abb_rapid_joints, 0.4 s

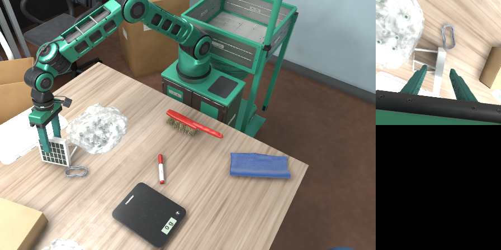R joints 14 43 -3 73 -16 52 66, 1014 -220 101, 20 7 -98, 91 35 21, 64. Camera 1374 578 1046, -58 -34 -74, -55 84 5
MoveAbsJ [14.4,43.5,-3.4,72.8,-16.1,52.0,66.2], vmax, fine, tool0;
g_MoveTo 64.1;

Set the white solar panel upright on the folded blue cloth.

g_MoveTo 0.2;
